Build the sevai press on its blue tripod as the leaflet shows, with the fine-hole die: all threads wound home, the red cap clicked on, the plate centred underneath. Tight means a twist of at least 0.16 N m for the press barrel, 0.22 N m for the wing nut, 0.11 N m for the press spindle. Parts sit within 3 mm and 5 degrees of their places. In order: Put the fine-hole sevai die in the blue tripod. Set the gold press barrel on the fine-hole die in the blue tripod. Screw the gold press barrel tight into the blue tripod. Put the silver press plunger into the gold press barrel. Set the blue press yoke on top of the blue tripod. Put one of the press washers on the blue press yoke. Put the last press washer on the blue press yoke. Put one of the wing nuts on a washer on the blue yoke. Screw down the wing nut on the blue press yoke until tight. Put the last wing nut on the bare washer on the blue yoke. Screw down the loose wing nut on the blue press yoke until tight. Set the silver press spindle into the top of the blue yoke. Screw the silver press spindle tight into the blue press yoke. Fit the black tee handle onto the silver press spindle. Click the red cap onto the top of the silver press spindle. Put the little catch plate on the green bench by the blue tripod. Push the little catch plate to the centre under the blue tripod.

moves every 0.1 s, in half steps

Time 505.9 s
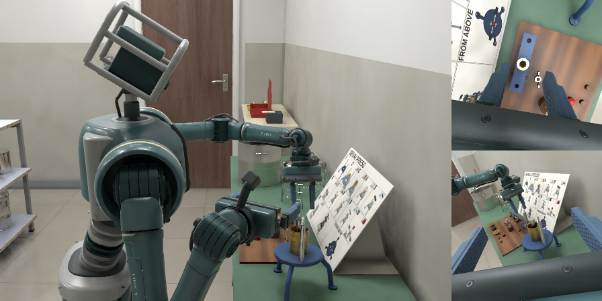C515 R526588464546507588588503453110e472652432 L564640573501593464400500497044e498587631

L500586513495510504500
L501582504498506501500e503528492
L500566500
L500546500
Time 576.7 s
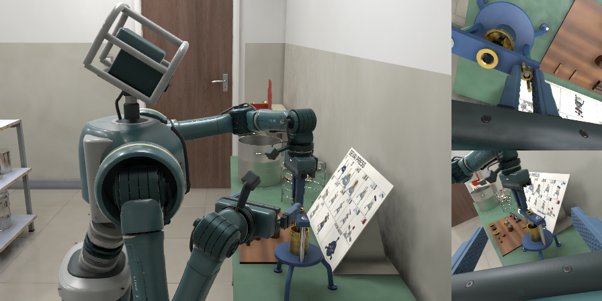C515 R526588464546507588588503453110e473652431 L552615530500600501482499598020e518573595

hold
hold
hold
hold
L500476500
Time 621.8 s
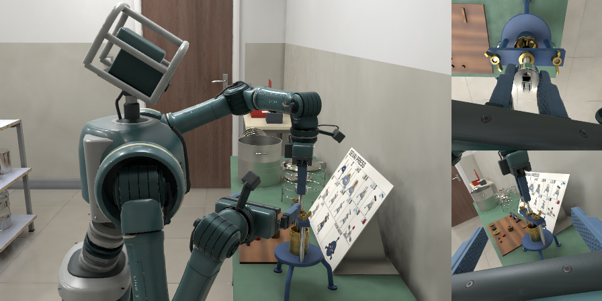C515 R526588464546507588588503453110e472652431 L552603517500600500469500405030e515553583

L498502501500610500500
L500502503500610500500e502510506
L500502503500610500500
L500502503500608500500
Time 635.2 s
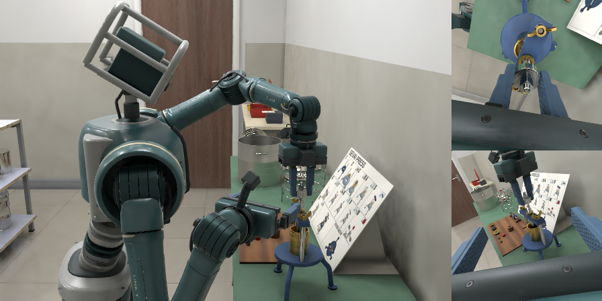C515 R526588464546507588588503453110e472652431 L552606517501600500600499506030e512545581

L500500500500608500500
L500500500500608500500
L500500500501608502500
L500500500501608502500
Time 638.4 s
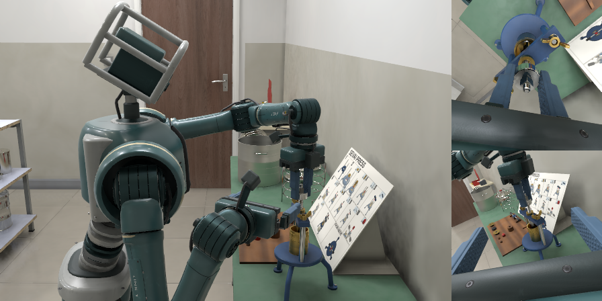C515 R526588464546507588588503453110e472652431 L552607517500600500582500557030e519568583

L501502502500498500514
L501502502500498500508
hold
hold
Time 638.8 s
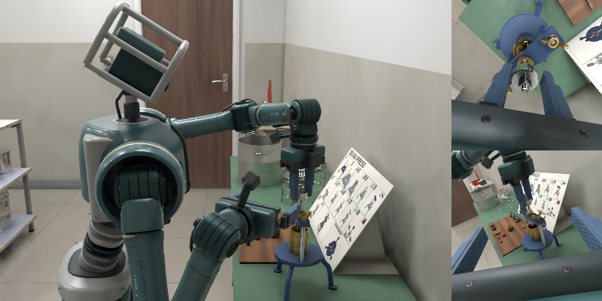C515 R526588464546507588588503453110e472652431 L552607518500600500582500557038e519568583

L499500498500492500500
L499500498500454500500
L500500500500410500500
L500500500500388500500
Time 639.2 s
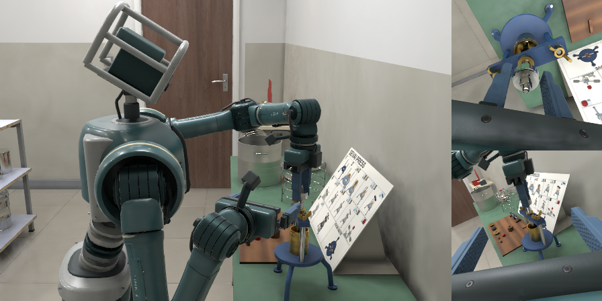C515 R526588464546507588588503453110e472652431 L552607517500600500550500586038e519567583

L500500500500384500500
L500498500500382500500
L500498500500382500500e495486504
L500500500500384500500
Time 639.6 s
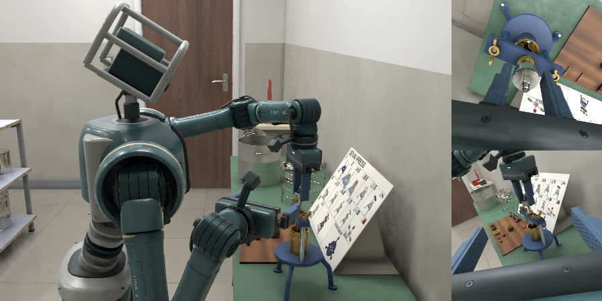C515 R526588464546507588588503453110e472652431 L552607517500600500468500595038e519565584

L500500500500384500500
L500500500500382500500
L501500502500382500500
L500500500500384500500
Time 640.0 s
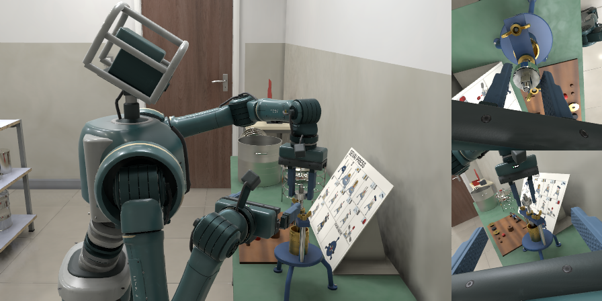C515 R526588464546507588588503453110e472652431 L552607517500600500408500538038e518563584

L500500500500384500500
L500500500502384499500
L500500500502384499500
L499500498499384498500e494478500
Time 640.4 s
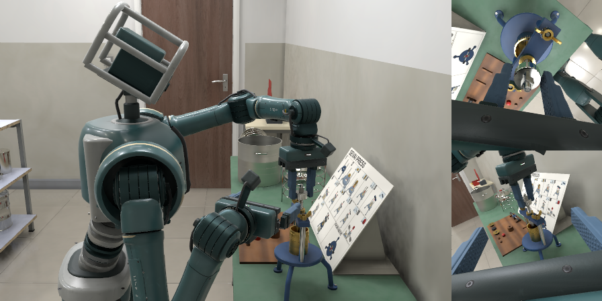C515 R526588464546507588588503453110e472652431 L552607517500600501410500457038e518560584

L500500500499382498500
L501498502500382500500
L500500500500384500500
L500500500500384500500
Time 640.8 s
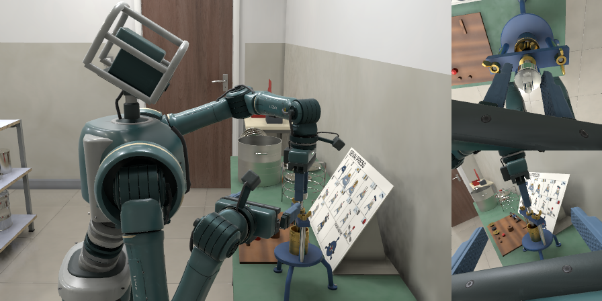C515 R526588464546507588588503453110e472652431 L552607517500600500473500404038e516556584

L500500500500384500500
L500500500500382500500
L502500499500382500500
L500498500500384500500
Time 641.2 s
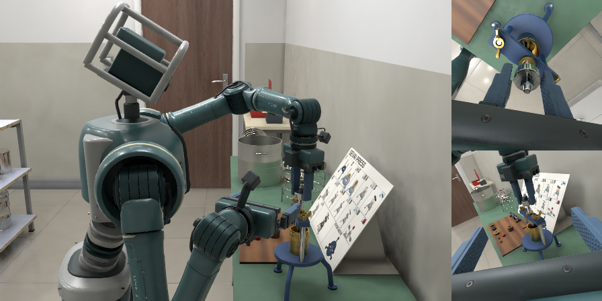C515 R526588464546507588588503453110e472652431 L552607517500600500555500417038e515553583

L500500500500384500500
L499500498500384500500
L499500498500390500462
L500498500500430500500
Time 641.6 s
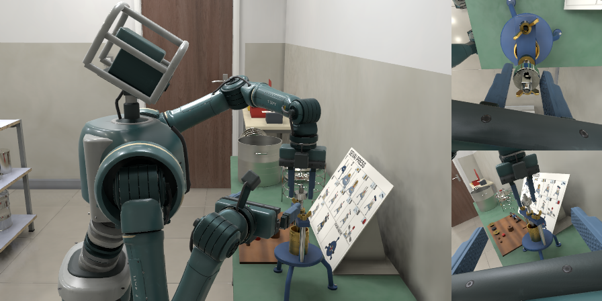C515 R526588464546507588588503453110e472652431 L552607517500600500598500481032e513549582

L500500500500474500500
hold
hold
hold
L500500500500546500500
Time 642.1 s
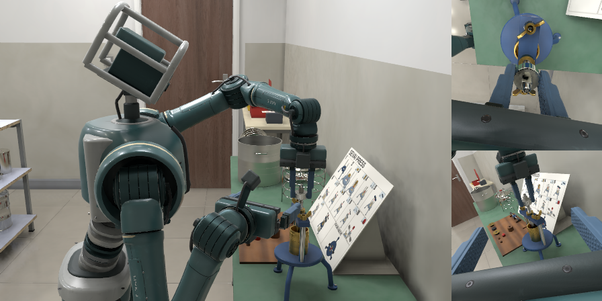C515 R526588464546507588588503453110e472652431 L552607517500600500598500483030e513548582

L500502500500592500500
L500502500500612500500
L500502500500612500500
L500502500500614500500
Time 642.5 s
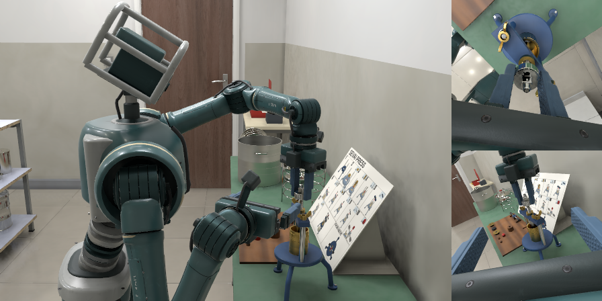C515 R526588464546507588588503453110e472652431 L552607517500600500556500417030e515552583

L498502501500614500500
L498502501500614500500
L498502501500614500500
L500502503500614500500e504512502
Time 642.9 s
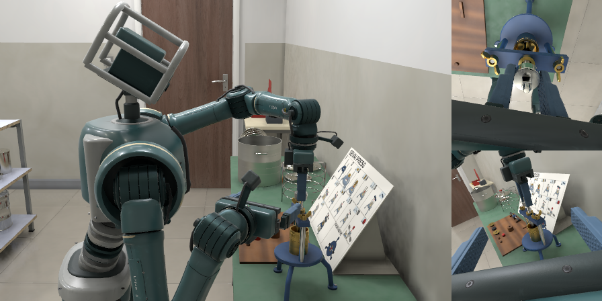C515 R526588464546507588588503453110e472652431 L552607517500600500476500403030e516556584

L500502503500614500500
L500502503500614500500
L500502503500612500500
L500502503500612500500
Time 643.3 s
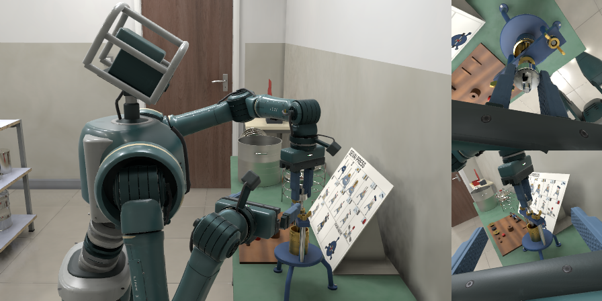C515 R526588464546507588588503453110e473652431 L552607517500600500413500451030e517559584

L500502503500614500500
L500502503500614500500
L500502503500614500500
L500502503500614500500
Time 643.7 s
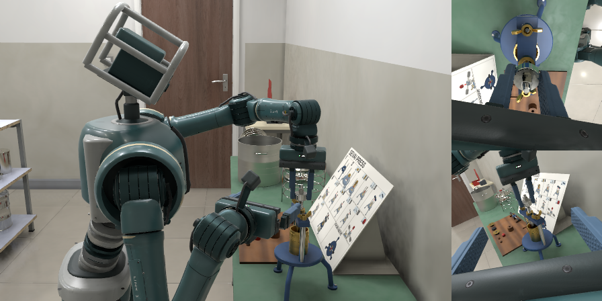C515 R526588464546507588588503453110e473652431 L552608517500600500405500532030e518562584

L500502503500614500500
L500502503500612500500
L501502504500612500500
L501502504500614500500
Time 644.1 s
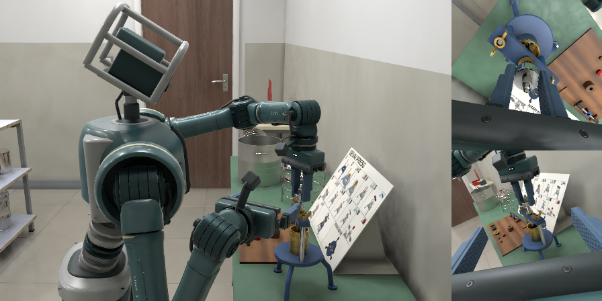C515 R526588464546507588588503453110e473652431 L552608517500600500459500591030e519565584

L501502502500610500500
L501502502500592500500
L501502502500570500500
L501502502500560500500
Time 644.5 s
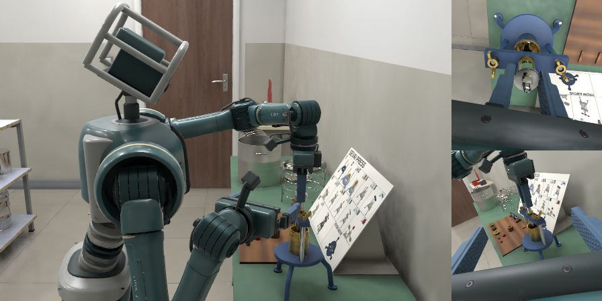C515 R526588464546507588588503453110e473652431 L552608517500600500519500598030e519567584

L501502502500558500500
L500502503502560499500
L500502503502556499500
L500502503500536500500
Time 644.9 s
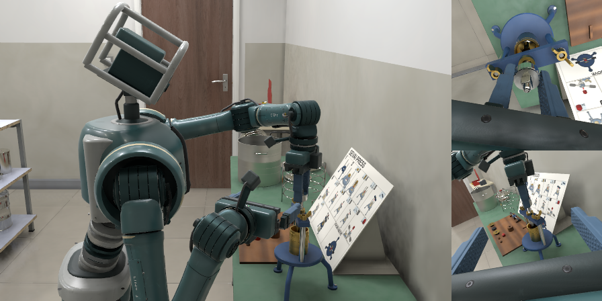C515 R526588464546507588588503453110e473652431 L552608517501600500554500584031e519568584

hold
hold
hold
L500502503500504500514
L500502503500504500508
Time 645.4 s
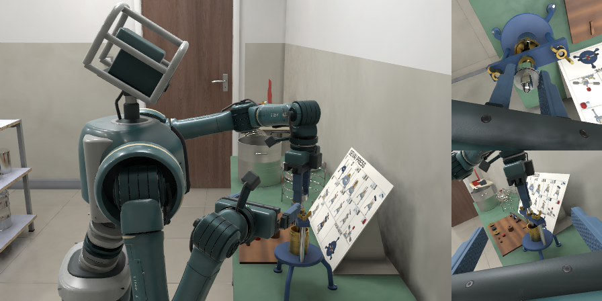C515 R526588464546507588588503453110e473652431 L552608517500600500557500582031e519568584

hold
hold
hold
hold
L500478500
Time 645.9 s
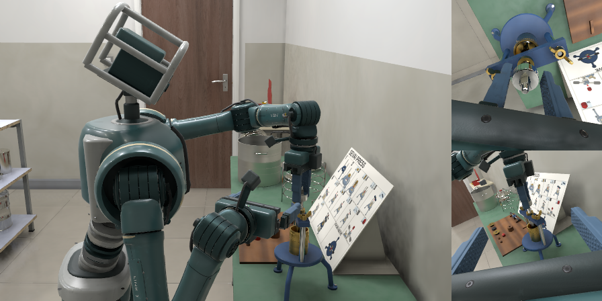C515 R526588464546507588588503453110e473652431 L552608517500600500558500582038e519568584

L500452500
L500426503502496499500e488442489
L502420511500492497500e482432500
L508448543499474490500e480450538
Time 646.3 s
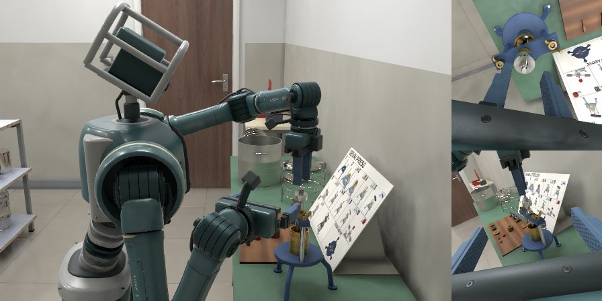C515 R526588464546507588588503453110e472652431 L552595518501600500556499583038e517558583

L514492580497454484500e481486582
L518530601495442478500
L519552605492440478500
L517562603489440478500
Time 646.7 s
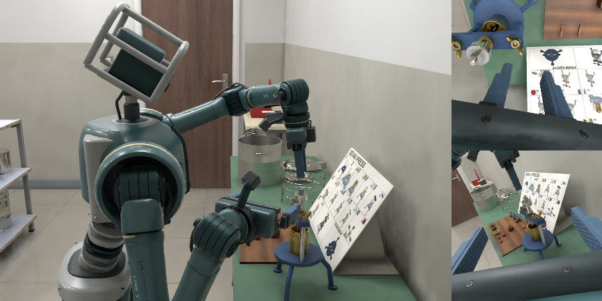C515 R526588464546507588588503453110e473652431 L555598537516599500520497598038e512558603

L517564603487442479500
L515564603484442485500e459550593
L515562603480442488500e452556588
L515562603478442493500
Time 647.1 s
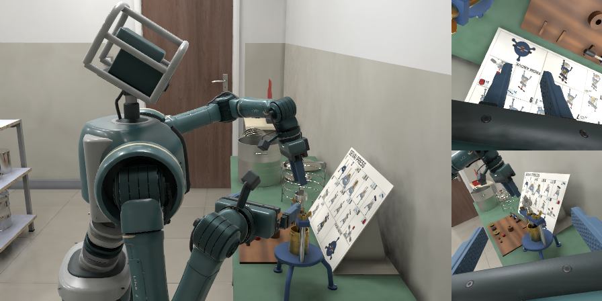C515 R526588464546507588588503453110e472652431 L559612559528596497478509597038e503569624

L513564602475444498500
L511564602473444505500
L511564602471444509500
L509564600470444515500
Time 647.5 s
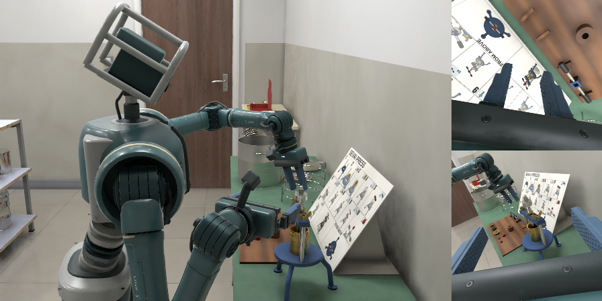C515 R526588464546507588588503453110e473652431 L561625580529595490441526576038e491579637

L506564600470446520500
L506564600468446527500
L505564598469446532500
L505564598473446536500
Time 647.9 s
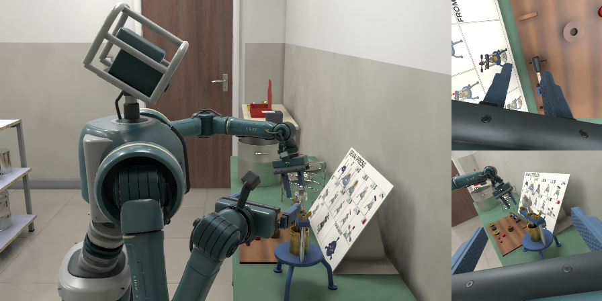C515 R526588464546507588588503453110e473652431 L563639601517596477412525540038e484586642

L505562595474448538500
L505558583477454535500
L503556568483462530500
L503548540492476518500
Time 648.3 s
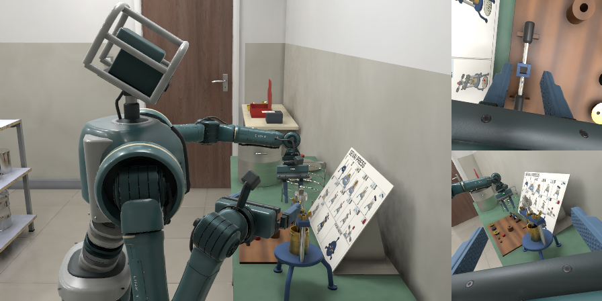C515 R526588464546507588588503453110e473652431 L564652619502594465400504505038e488592639

L501536517497488508500
L501520504
hold
hold
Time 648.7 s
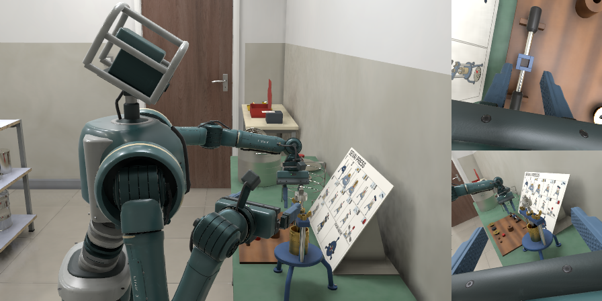C515 R526588464546507588588503453110e473652431 L564657621500593463400500500038e490594637

hold
L503516492
L507532484500502500500
L506538482
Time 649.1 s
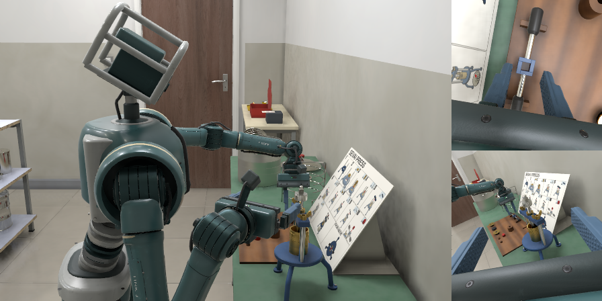C515 R526588464546507588588503453110e473652431 L565660620500593463400500501038e491596636

L502532487
L499520493
L500508497
hold
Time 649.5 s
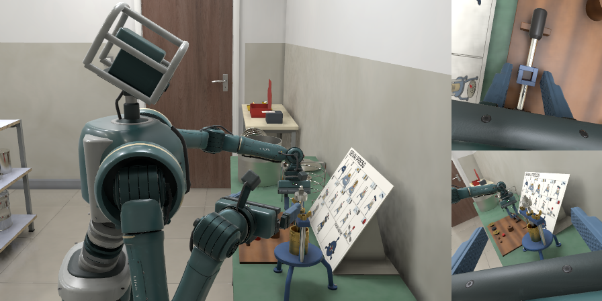C515 R526588464546507588588503453110e473652431 L565664618500593463400500501038e491598635

L499500498500500500462
hold
hold
hold
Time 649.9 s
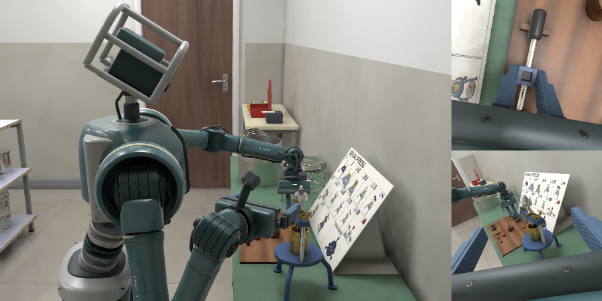C515 R526588464546507588588503453110e473652431 L565664618500593463400500501023e491598635

hold
hold
L500476500e497482505
L500450500
L502422496
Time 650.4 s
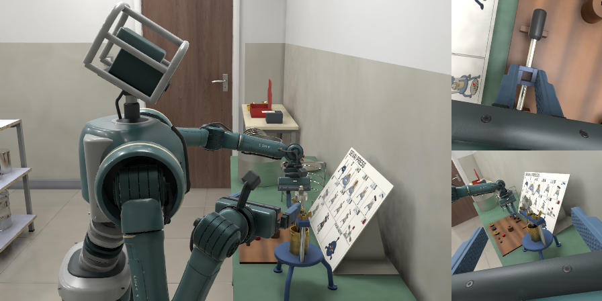C515 R526588464546507588588503453110e472652431 L565660618500593463400500501023e491595636

L500408487
L495398473
L491398455
L488404434
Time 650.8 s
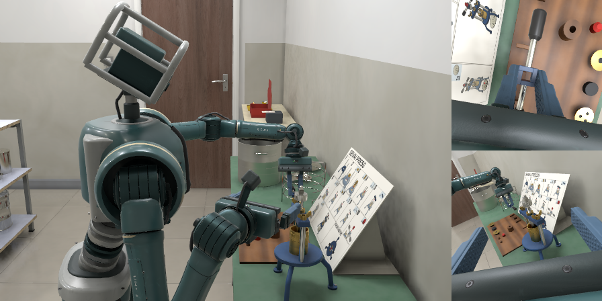C515 R526588464546507588588503453110e472652431 L564639612500593463400500501023e489587639

L488408418
L486412407
L485414405e512462490
L485418402497500500500
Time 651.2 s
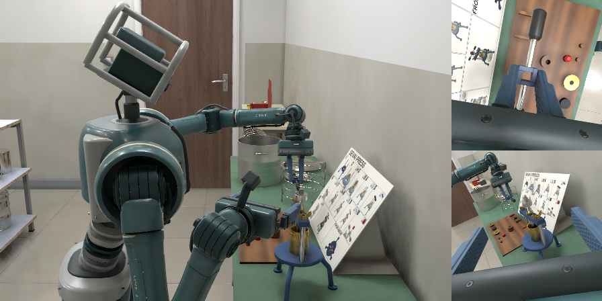C515 R526588464546507588588503453110e472652431 L561621594500593464400500501023e490579638

L484420401
L484426398
L481430395
L480438391
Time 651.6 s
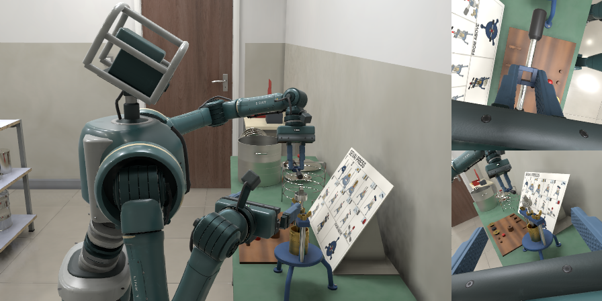C515 R526588464546507588588503453110e473652431 L557605572500593463400500501023e496572632

L482444387
L481454382e540464448
L481462379e537466445
L480472378e538468436
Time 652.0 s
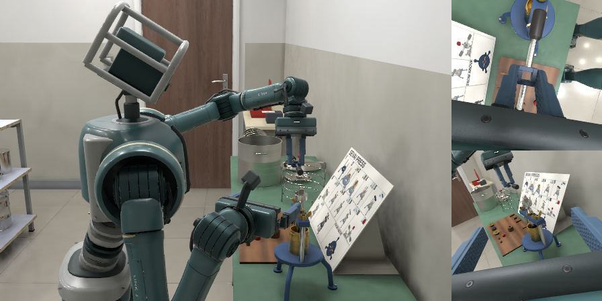C515 R526588464546507588588503453110e472652431 L553595548500593463400500501023e504565621

L478478379
L482482389
L485488405
L489506435
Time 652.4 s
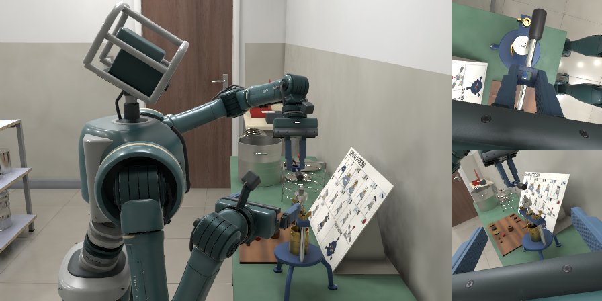C515 R526588464546507588588503453110e473652431 L549591525500593463400500501023e511560607

L494520466
L498518489
hold
hold
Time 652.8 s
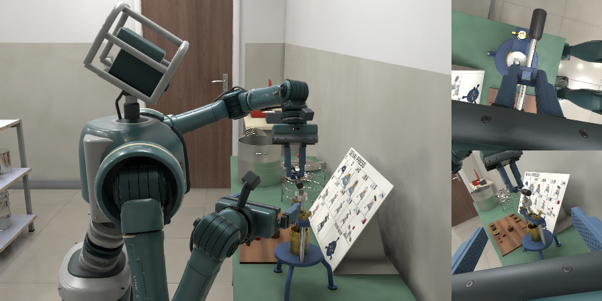C515 R526588464546507588588503453110e473652431 L548594520500593463400500501023e513561604

hold
L503502500
L506502498
L506504495
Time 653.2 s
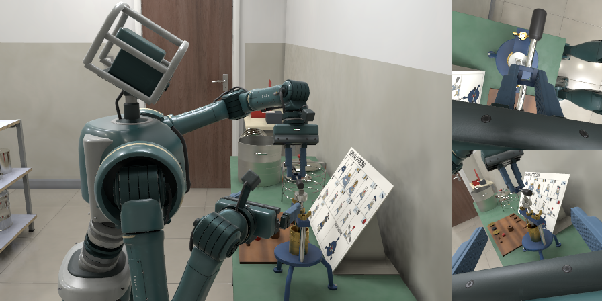C515 R526588464546507588588503453110e472652431 L549594519500593463400500501023e513561604

L505504493
L508504494
L508504494
L508506494
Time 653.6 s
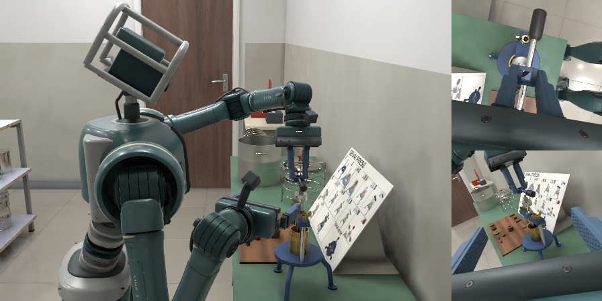C515 R526588464546507588588503453110e472652431 L550595518500593463400500501023e514562602

L508504494
L508504494
L506506495
L505508496
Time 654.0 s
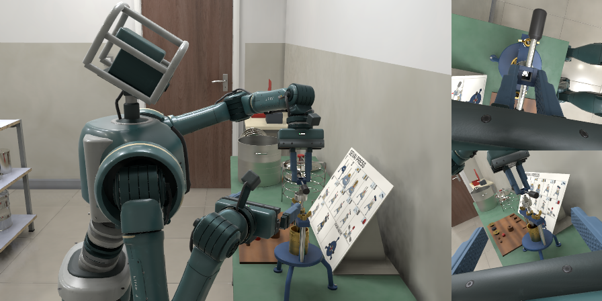C515 R526588464546507588588503453110e472652431 L551597517500593463400500501023e514562601

L503508497
L502510499
L500510500
L500510500
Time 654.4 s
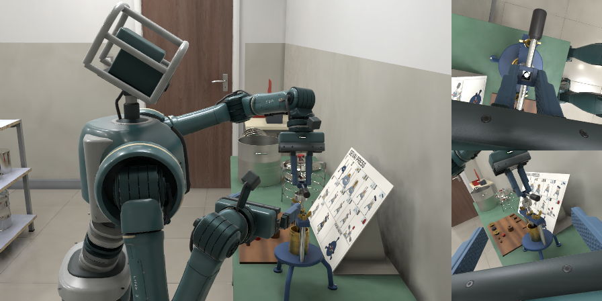C515 R526588464546507588588503453110e472652431 L552599517500593463400500501023e515563601

L500510500
L500512500
L500512500
L500510500
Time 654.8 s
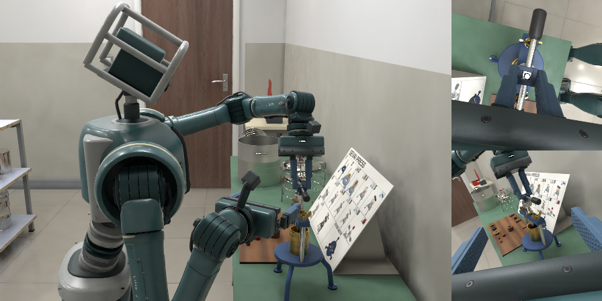C515 R526588464546507588588503453110e472652431 L552601516500593463400500501023e515565601

L500510500
L500510500
L500510500
L500508500
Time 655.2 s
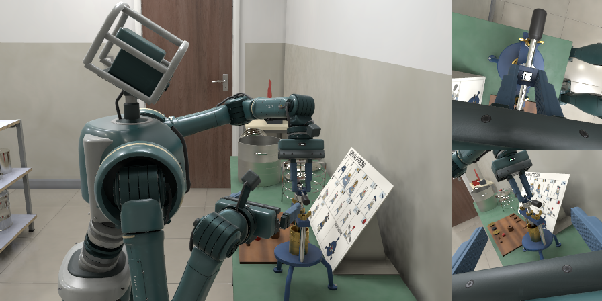C515 R526588464546507588588503453110e472652431 L552603516500593462400500501023e515566601

L500500500
hold
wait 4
L500500500500500500515
L500500500500502500511
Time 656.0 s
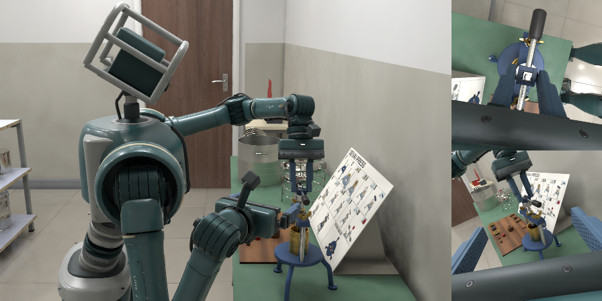C515 R526588464546507588588503453110e472652431 L552603516500593463400500501032e515566601

hold
hold
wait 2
L500476500
L498454507500496500503
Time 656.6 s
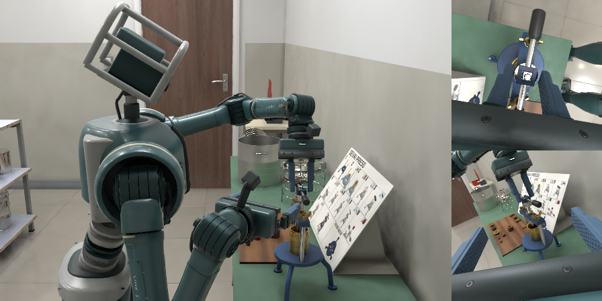C515 R526588464546507588588503453110e472652431 L552602516499593463400500502034e515565601

L487450534506480495500
L478466569513460491495
L467486600517444486500
L463506616516434481500
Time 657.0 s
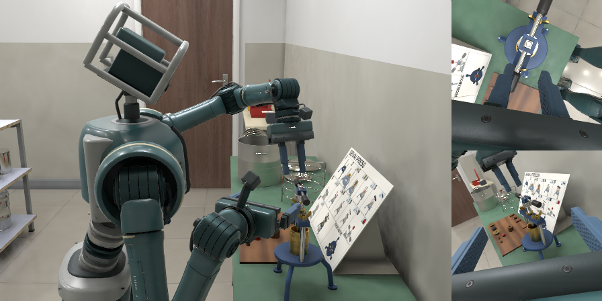C515 R526588464546507588588503453110e472652431 L548594529514595471403507476032e508557612

L460526619510432481500
L460540616504434483500
L459554609498440489500e427518584
L461566602492444494500e424528578
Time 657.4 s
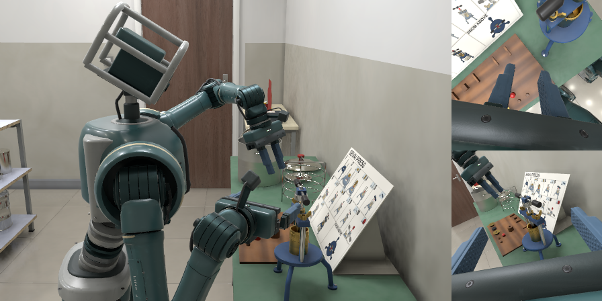C515 R526588464546507588588503453110e472652431 L539602554536592487426519435032e492557631

L461578593487450498500
L462584588484454500500
L465590582484456503500
L467596578483460504500
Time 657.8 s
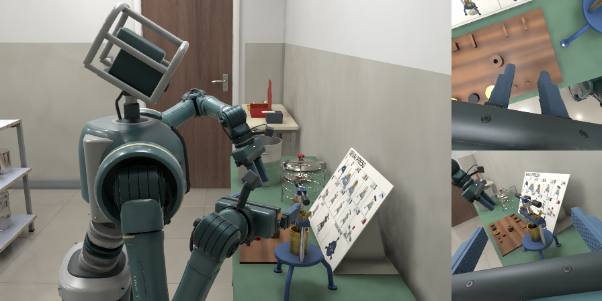C515 R526588464546507588588503453110e473652431 L531619572541591490453511412032e475568645

L472598566485466505500
L477598554489472502500
L484596537491480502500
L490592525494486502500e480528507
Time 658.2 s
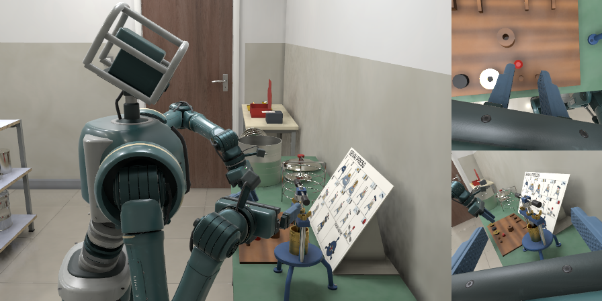C515 R526588464546507588588503453110e473652431 L526640584541591490473501404032e462580651

L497590515e501520502
L501584507500496500500
L500568503
L501546502
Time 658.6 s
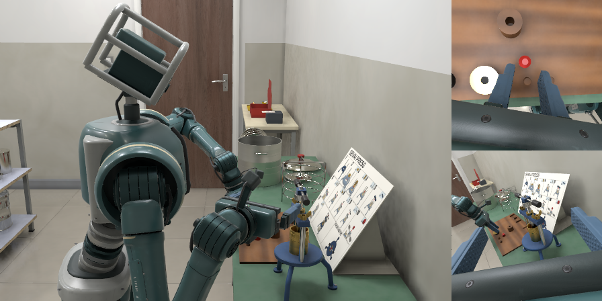C515 R526588464546507588588503453110e473652431 L526657586541591490477500403032e464585651

L500524500
hold
hold
hold
